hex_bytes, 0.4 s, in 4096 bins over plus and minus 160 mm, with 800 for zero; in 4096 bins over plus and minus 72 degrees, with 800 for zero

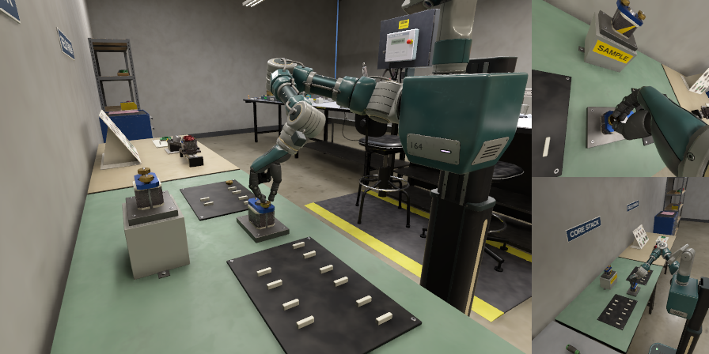R -6 290 732, 2 100 1, -99 2 10, 6, tips 15 37 125, 24 57 126, 6 58 125, -10 41 62, -22 40 56. Base. Camera 390, -1 31 95, 100 3 0

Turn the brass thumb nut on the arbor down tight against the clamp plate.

7F27F88018047FB363EFD80080080080080080080080080080180181F7FD80081D800800800
